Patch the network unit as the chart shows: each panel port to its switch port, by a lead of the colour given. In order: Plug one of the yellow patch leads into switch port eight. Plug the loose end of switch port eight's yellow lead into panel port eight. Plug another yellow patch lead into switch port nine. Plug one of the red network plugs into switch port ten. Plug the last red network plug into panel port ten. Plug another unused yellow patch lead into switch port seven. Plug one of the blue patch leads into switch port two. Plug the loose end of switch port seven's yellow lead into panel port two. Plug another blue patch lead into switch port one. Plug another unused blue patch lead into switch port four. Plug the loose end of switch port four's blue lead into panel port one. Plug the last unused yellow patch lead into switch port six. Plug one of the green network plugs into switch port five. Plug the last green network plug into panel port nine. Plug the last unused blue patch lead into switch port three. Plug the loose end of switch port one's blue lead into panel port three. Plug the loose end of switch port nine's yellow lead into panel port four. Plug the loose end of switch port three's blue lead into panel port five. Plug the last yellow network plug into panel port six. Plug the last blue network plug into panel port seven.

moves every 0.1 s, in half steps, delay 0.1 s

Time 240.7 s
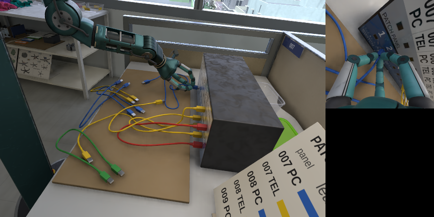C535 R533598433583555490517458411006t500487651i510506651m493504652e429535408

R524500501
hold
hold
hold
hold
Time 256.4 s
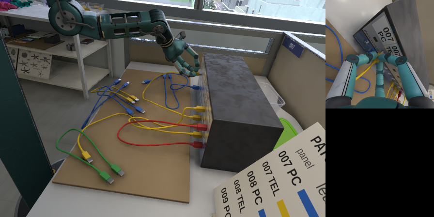C535 R534582434577564492522461410009t500484652i504502648m485509652e430535409

R483508499499502492500i501501500
R490504500499500494500t500499500
R499500502
hold
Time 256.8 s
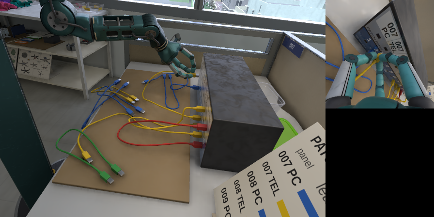C535 R531583434580559491519459411011t500483651i506503648m484509651e425536407

Rt500502501i502501504m501499501
hold
Rt500503501m502499501
Rt500498501i497498501m499501501
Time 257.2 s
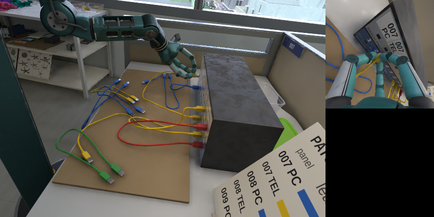C535 R532583434581558491519459411012t500484652i508505652m484509652e425536407

Ri496498500
Rt500505498i495497497m506497497
Rt500512495i490494492m513492493
Rt500516492i485492488m519489489
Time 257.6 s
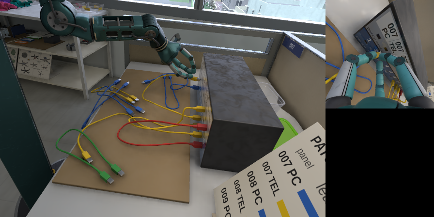C535 R532583434581558491519459411010t500483653i505503652m485509652e425536407

Rt500501501i501501502m500500502
Rt500501502i502501503m499500503
hold
Rt500505500m503498500
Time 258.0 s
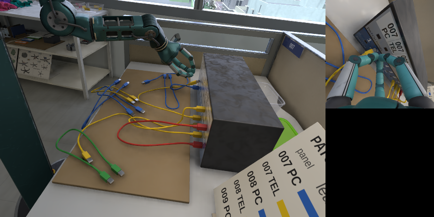C535 R532583434581558491519459411003t500488652i504502651m489506652e425536407

Rt500506500m505497500
Rt500506499
Rt500506499m505497500
Rt500506497i495497497m506497497
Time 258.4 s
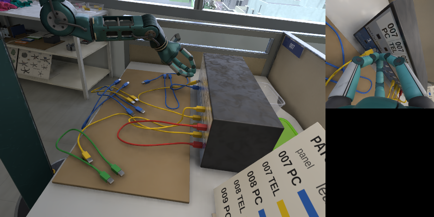C535 R532583434581558491519459411000t500491654i505503653m491505654e425536407

Rt500507497i494496497m506496496
hold
hold
Rt500506497
Ri495497497
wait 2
R498506503498506496500t500504497i496498497m504498497
R495510509497512490500t500497498i503502499m499501498
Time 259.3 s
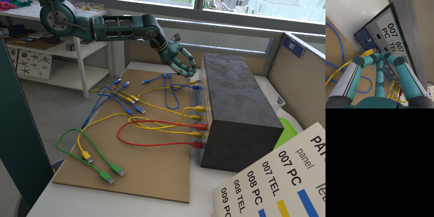C535 R532583434581558490519459411000t500492654i505503653m492504653e425536407

R493512512497514490500t500490499i511506500m492505500
R493510512497514490500t500487499i513508500m490506500
R494512511496514489500t500490500
R496512512497514488500t500496500
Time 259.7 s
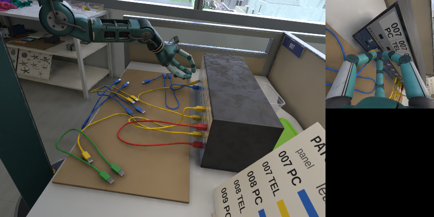C535 R530585436583552480506456410020t500481652i515509652m485509652e424536407

R496512512499514489500i502501500
R496512512499512489500
R494512511496512489500
R493510512497512490500t500501500i499500500
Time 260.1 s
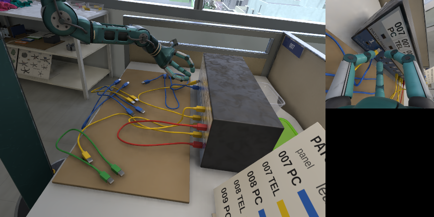C535 R530588438585544471493454411026t500479652i518511652m482510652e424536408

R497504510501508493500
hold
R500500500500500500500
hold
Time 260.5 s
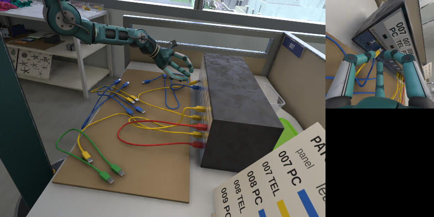C535 R529588440585540467487455412025t500480652i518510652m482511652e426535409

hold
R508510496498498496500
R516520492497498495500
R519522492
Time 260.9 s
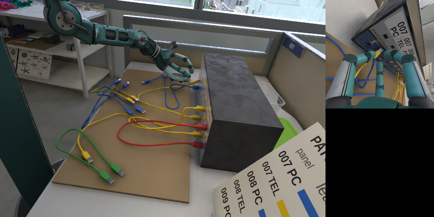C535 R530590439586538467487454412025t500480652i518510652m482511652e426535409

R518518494
R514514496
R509512495
hold
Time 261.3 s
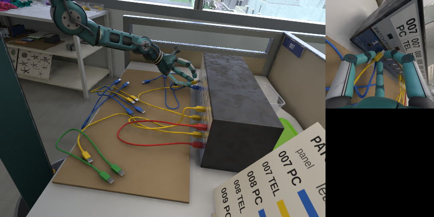C535 R534593438587538467487453413025t500480652i518510652m482511652e430535411

R503504500
hold
hold
Rt500502500i498499500m502499500
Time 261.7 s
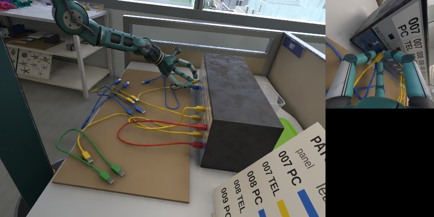C535 R534594438587538467487453412025t500480652i518510652m482510652e431535411

Rt500505500i496498500m504498500
hold
Rt500505500i496498500m504498500
Rt500501500i496498500m502499500
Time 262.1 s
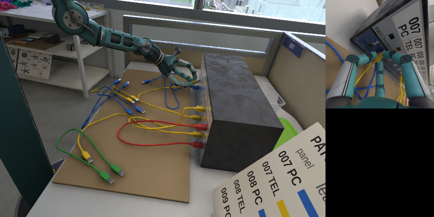C535 R534594438586538467487453412017t500484653i515508652m485509653e431535411

Rt500499500i496498500m500500499
Ri496498500m500500499
R500500500i496498500
Ri496498500
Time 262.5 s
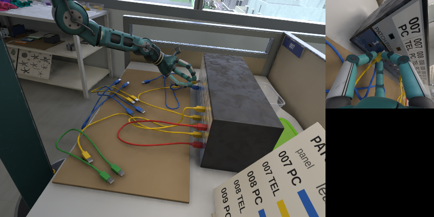C535 R534594438587538467487453412015t500483653i511506653m485509652e431535411

Rt500503499i497498498m503498499
Rt500507497i494496496m507496497
Ri494497496
Rt500507497i495497497m508495496
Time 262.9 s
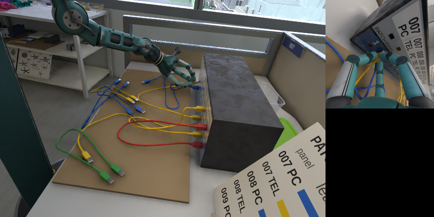C535 R534594438587538467487453412010t500485652i507504651m486508652e431535411

Rt500507497i495497497m509495495
Rt500508497i495497497m510494495
Rt500508496i495497497m511494494
hold
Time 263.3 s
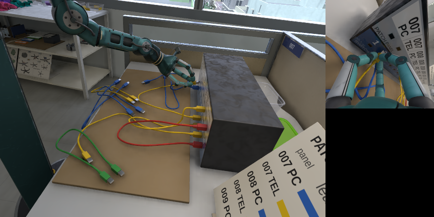C535 R534594438587538467487453412008t500485652i505503650m486508652e431535411

Ri496498498
hold
R500500500
R493496499500498500500
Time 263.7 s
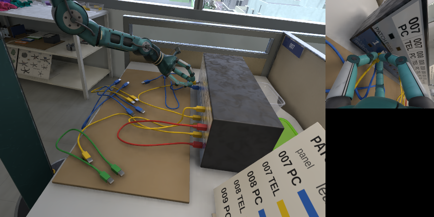C535 R534594438587538467487453412007t500485652i505503650m486508652e431535411

R486492499500498503500
R485482493503494512500t500509496i498499499m511493494
R487472490505490519500t500508496i499500500m510493494
R492466491509486525500m510493494
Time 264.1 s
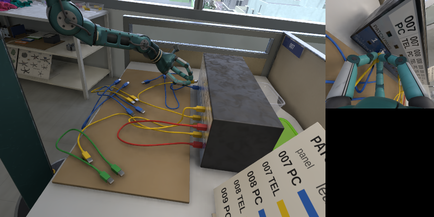C535 R531592437585543470493454412007t500485652i504502649m486508651e427535409

R495464491509484527500m510493494
R502462491507482526500t500509496i498499500m511492494
R505466491507484526500t500510495i497499499m512491493
R506472492507486523500t500512495i496498498m513490492
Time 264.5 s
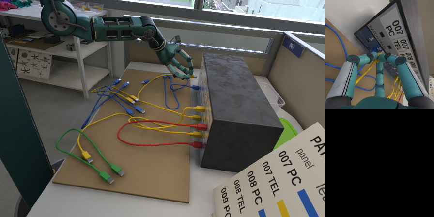C535 R530584435578560483512460409007t500485652i504502650m487508651e425536408

R506480492505488519500t499512494i495498497m514489491
R505490494t499510495i498499499m512490493
R504494498502498504500t499508496i500501500m510492494
R500500500500500503500m510491494
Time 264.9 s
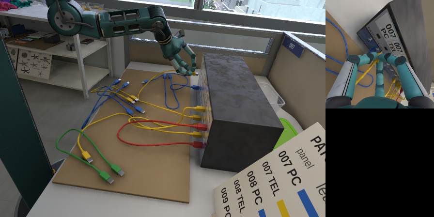C535 R531581434572569491523465409006t500486652i504502650m487508651e430535409

Rt499509496m510491494
Ri499500500m510491494
Ri499500500m510491494
Rm510491494
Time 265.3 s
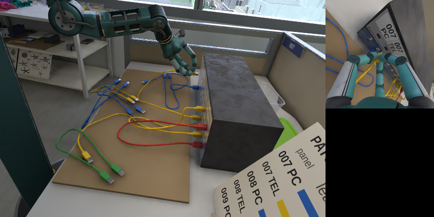C535 R531581434571570491523465409007t500485652i505503650m487508652e430535409

Rt499509495m510491493
Rt499509495m510491493
Rt499509495m510490493
Rm510490494
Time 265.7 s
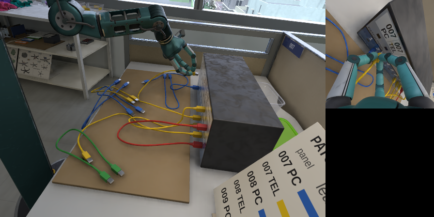C535 R531581434571570491523465409007t500485652i505503650m487508651e430535409

Rm510490494
R504500498498500496500m510490494
R507500498497498490500t499510495m510490493
R507502498497498490500t499510495m510490493
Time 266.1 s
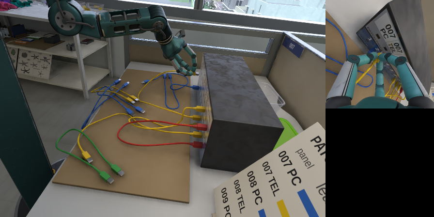C535 R532581434572568490522464410007t500485652i505503650m487508652e430535409

R507502498497498490500t499509495m510490493
R507500498t499509495m510490493
R507500501t499509495m510490493
R510500500t499510496m510490493
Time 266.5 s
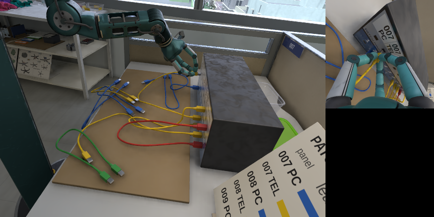C535 R534581434576564491521461410007t500485652i505503650m487508651e429535408

R511500499t499510496m510490493
R511500499t499510496m510490494
R510500497t499511494m511489492
R510500497t499512494i497499499m513488492
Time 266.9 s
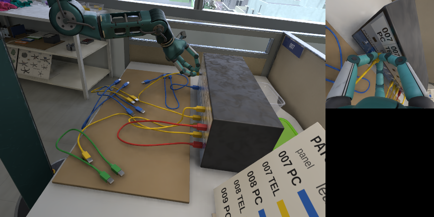C535 R535581434576564491522461410007t500485652i505503650m487508651e431535409

Rt499513493i496498498m514487490
Rt499512494m514487491
Rt499512494m513488491
Rt499512494m513488491
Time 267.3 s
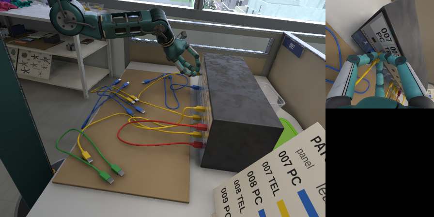C535 R536581434576564491522461410007t500486652i505503650m487508651e431535409

Rt499512494m513488491
Rt499512494m513488491
Rt499512493i497499498m513487490
Rt499512493i497499498m513487490
Rt499512494m513487491
Rt499512494m513487491
Rt499509496i497499499m510491494
R500500500t500503499i499500500m503497498
R497500500t500499500i501500500m499500500
R493502499500500497500i502501500
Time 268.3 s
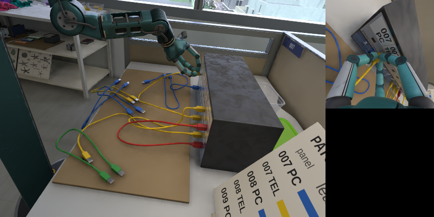C535 R536581434576564491522461410008t500485652i505503650m487508651e431535409

R487504500499500494500t500499499m499501499
R486504502501498493500t500498499i503502500m498501499
R485506503499498494500t500499500i502501500m499501500
R486506502499500494500i502501500
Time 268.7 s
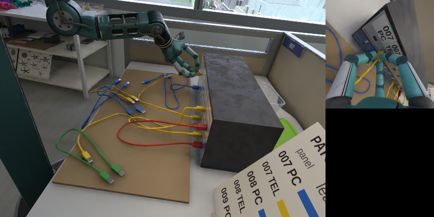C535 R534582434578562491521461410012t500483651i507504650m485509651e428535408

R489504501499500494500i507504502m500500501
R494502501
hold
R500500500t500499501i503502501
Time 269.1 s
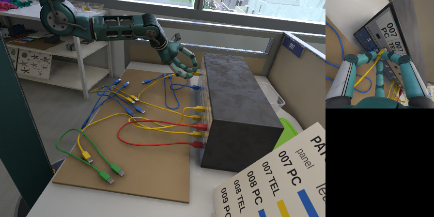C535 R532582434580559491520460411017t500482652i513507651m484509652e425536407

Rt500501501i499499501m501499501
Rt500504501i497498501m503498501
Rt500505500i496498500
Rt500506500i495497500m505497500
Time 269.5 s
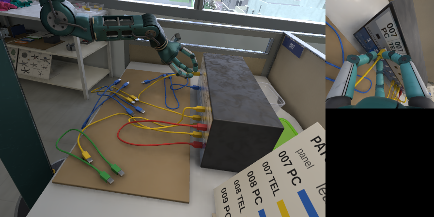C535 R532582434580559491520460411015t500484653i513507653m485508653e425536407

Rt500506500i495497500m505497500
Rt500506500i495497500m505497500
Rt500503498i496498498m504498498
Rt500510495i488493493m512493493
Rt500516492i481489488m519489488
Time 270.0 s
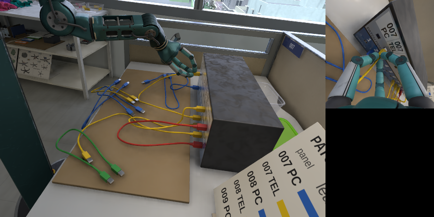C535 R531582434580559491520460411007t500489653i509505654m489506653e425536407

R500502500t500517491i479488486m521488487
R500502500500500500500t500516492i481489488m519489488
Rt500509496i490494494m513493493
Rt500510495i489494493m514492492
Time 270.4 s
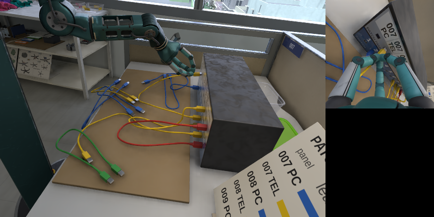C535 R531582434581558491519459411000t500493652i504502651m492505652e425536407

Rt500511494i487493492m515491491
Rt500512493i486492490m516491489
Rt500513492i484491489m517490488
Rt500514492
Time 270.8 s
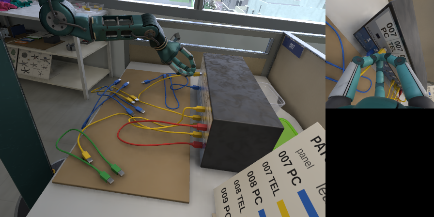C535 R531582434580559491519460411000t500493652i505503651m492504652e425536407

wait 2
Rt500512493i486492490m515491489
Rt500502497i496498496m505497495
Rt500491500i508505500m494503499
Rt500488501i512507502m491505501
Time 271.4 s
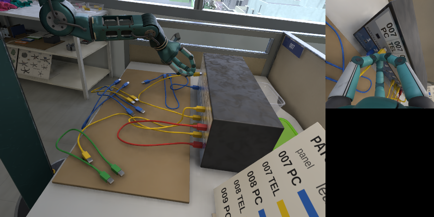C535 R531582434581559491519460411000t500492651i505503651m492505651e425536407

Ri511506502
Rm494504501
hold
Rm499501500
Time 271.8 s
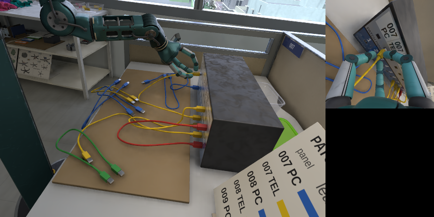C535 R532583434580559491520460411022t500481653i516509652m484509652e425536407

R500502500
R503502502m501500500
R503502502t500506500i496498500m504498500
R502502501500502500500
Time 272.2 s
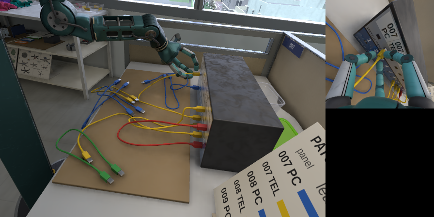C535 R532583434581559491519460411022t500481653i517510652m483510652e425536408

Rt500506500i496498500m504498500
Rt500506500i496497500m504498500
Rt500506500i496498500m504498500
Rt500506500i496497500m505497500
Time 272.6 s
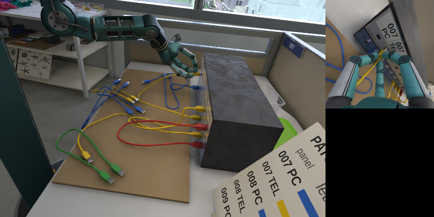C535 R532583434580559490519460410010t500489653i512507653m487507653e425536408

Rt500504498i496498498m504498498
Rt500511494i488493493m512493493
Rt500516491i482489489m519489488
Rm518490489
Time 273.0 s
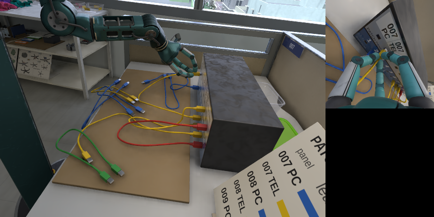C535 R532583434581559490519460410007t500491653i511506653m488507653e425536408

Rt500516491i481489488m519489488
Rt500517491i481489488m520488488
hold
hold
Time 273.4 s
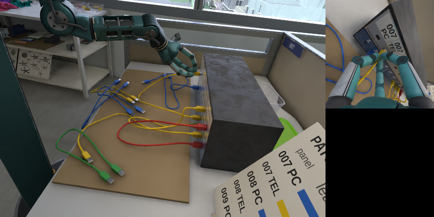C535 R532582434581558490519459410005t500491653i509505652m489507653e425535408

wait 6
R503504500
R504500498
R507498498
R511498499
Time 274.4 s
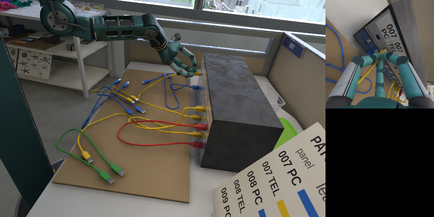C535 R532582434581558490519459411005t500492653i509505652m489507653e425536408

R514500498
R517500498
R521498496
R524498496
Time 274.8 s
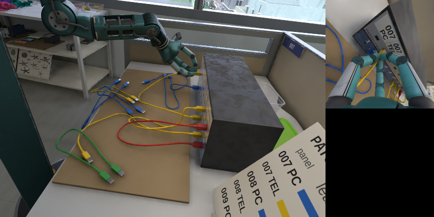C535 R533582434580559490519460411004t500492653i508505652m489507653e426535408

R525498497
hold
hold
hold
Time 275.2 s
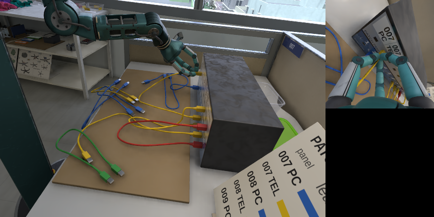C535 R534581434580559491519460411004t500491653i507504651m488507653e428535408

R510500497
R504502498
R501504498
R498504499t500516491i484491489
Rt500510494i489494493m515492491
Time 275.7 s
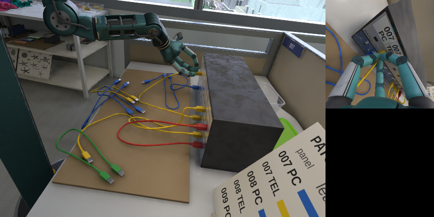C535 R534582434581558490519460410004t500492653i508504652m489507653e427535408

Rt500499498i500500498m504498496
Rt500492500i507504501m497502499
Rt500491500i508505501m496502499
Rt500492500i508505502m496502500
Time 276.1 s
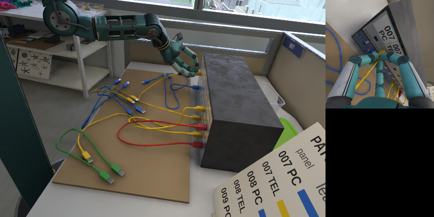C535 R534582434580559490519459410010t500487652i511506651m487507652e427535408

Rt500497500i504502501
Ri501500500
hold
R497498500
R492496501t500498500i502501500m498501500
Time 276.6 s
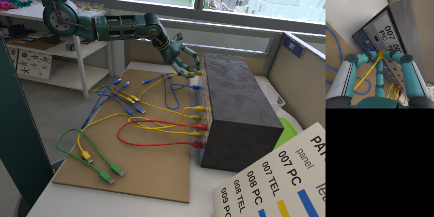C535 R534582434580559490519460410020t500482653i516509652m484509652e427535408

R483490502
R478480503
R472462503
R469448504
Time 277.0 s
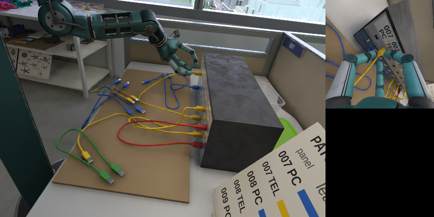C535 R530579435580559490519460411024t500480653i518510652m482510652e424536407

R478450503
R489464501
R497480500
R500492500
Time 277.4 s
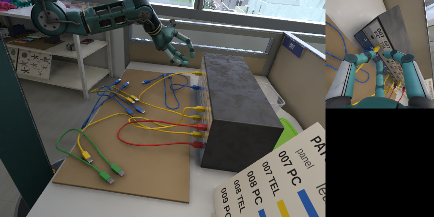C535 R525569435580559490519460410024t500480653i518510652m482510652e420535406

hold
hold
R500494500
R500482500e500482500
R500466500e500464500
